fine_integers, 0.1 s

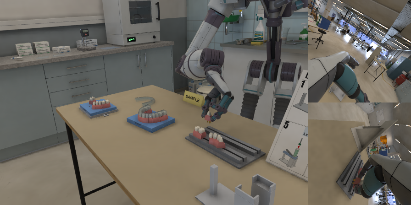R 630 -22 79, 62 -18 -76, 28 96 0, 10, tips 21 35 153, 24 77 154, 9 53 90. L 715 221 463, 43 -81 -39, -89 -45 -5, 119, tips 21 13 152, 30 -130 154, 6 -130 154. Camera 1411 376 449, -71 -61 -34, -64 77 -6
63012,-2229,7897,3434,24165,-1313,965,2149,3526,15287,2353,7727,15427,893,5336,8966,71488,22126,46334,18998,-12043,12906,11900,2136,1349,15194,2994,-12955,15362,578,-13006,15449

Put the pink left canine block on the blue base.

63572,-6385,10690,2939,24278,-1037,0,2244,4407,15082,2436,7099,15237,893,5336,8566,71490,22049,46326,18992,-12054,12924,11900,2134,1348,15194,2994,-12955,15362,578,-13005,15450
